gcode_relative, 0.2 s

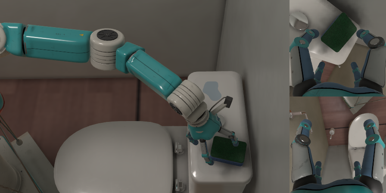R 418 19 258, 0 0 -100, 0 100 0, 126, tips 0 -73 123, 72 0 123, 0 72 123, -72 0 123. L 624 592 76, 33 22 -92, 74 54 40, 101, tips 0 57 123, 57 0 124, 0 -57 124, -58 0 124. Camera 924 192 1125, -44 28 -85, 62 78 -6

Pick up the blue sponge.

T2 G91 G1 X0.0 Y0.0 Z0.0 A0.0 B0.0 C0.0 S84.2
T2 M100 (index) -3.4 0.0 -0.3
T2 M100 (middle) 0.0 7.1 -0.1
T2 M100 (ring) 3.7 0.0 -0.3
